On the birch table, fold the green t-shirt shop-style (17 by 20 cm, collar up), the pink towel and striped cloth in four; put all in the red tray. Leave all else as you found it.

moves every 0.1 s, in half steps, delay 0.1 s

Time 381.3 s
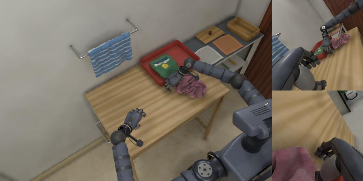C555 R538812478489598518421503439036t515522624i521573625m504573625r487570622l472573609e632770455 L486768391522588541459547422044t515483624i521424625m504424626r487423622l472421609e483756281

Rt502524493i500486497m500492498r500497500l500497500
Rt502519494i500488498m500493499r500497500l500496500
Rt498485504i500506502m500501502r500502500l500501500
R502500501t498486505i500506502m500502501r500497500l500497500 L500500500
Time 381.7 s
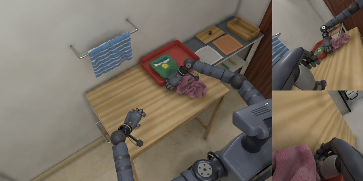C555 R539812478490598518421503439013t516537621i521562624m504567625r487568622l472570609e632770455 L486768392522588541459547422044t515483624i521424625m504424626r487423622l472421609e483756281

Rt499496502i500502501m500499500r500495500l500496500
Rt501516496i500493499m500495499l500495500
R501504502t503527489i500487496m500492498
Rt503522491i499488496m500493498r500498500l500498500
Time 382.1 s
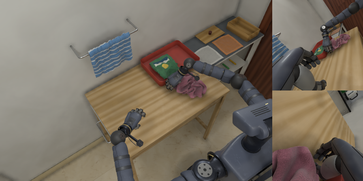C555 R539812479490598518421503438000t516547619i521558623m504563624r487563622l472565609e632770455 L486768392522588541459547422044t515483624i521424625m504424626r487423622l472421609e483756281

Rt499482506i500508503m500502502r500503500l500502500
Rt499481507i500505503m500502502r500501500l501500500
Rt500491504i500503501r500496500l500496500
Rt499496502i500501502m500497501r500496500l500496500
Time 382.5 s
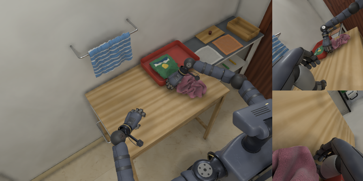C555 R539812479490598518421503439011t515535623i521559624m504563625r487563622l473565609e632770455 L486768392522588541459547422044t515483624i521424625m504424626r487423622l472421609e483756281

R500504500t500502500i500502501m500499500r500495500l500496500
Rt501511497i500496499m500497499l500497500
Rt500498501i501501501m500498500r500501500l500501500
Rt500499501i501498501m500496500r500499500l500499500
